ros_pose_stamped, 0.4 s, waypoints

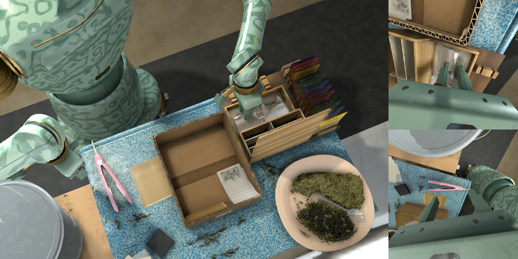R 394 -252 214, -6 0 -100, -100 -8 6, 72. L 572 198 39, 22 -9 -97, -89 39 -24, 22. Base. Camera 795 -219 1147, -25 23 -94, 72 69 -2
right_pose: {position: {x: 0.3937, y: -0.2518, z: 0.2136}, orientation: {x: 0.733, y: -0.679, z: -0.021, w: 0.018}}
right_gripper: {position: 0.0724}
left_pose: {position: {x: 0.5724, y: 0.1980, z: 0.0389}, orientation: {x: -0.542, y: 0.832, z: -0.099, w: 0.065}}
left_gripper: {position: 0.0218}
base: {forward: 0.0000, left: 0.0000, turn_left: 0.000}

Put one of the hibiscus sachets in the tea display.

right_pose: {position: {x: 0.3934, y: -0.2514, z: 0.2133}, orientation: {x: 0.731, y: -0.682, z: -0.020, w: 0.018}}
left_pose: {position: {x: 0.5675, y: 0.2016, z: 0.0846}, orientation: {x: -0.543, y: 0.832, z: -0.091, w: 0.062}}
base: {forward: 0.0002, left: -0.0005, turn_left: 0.001}
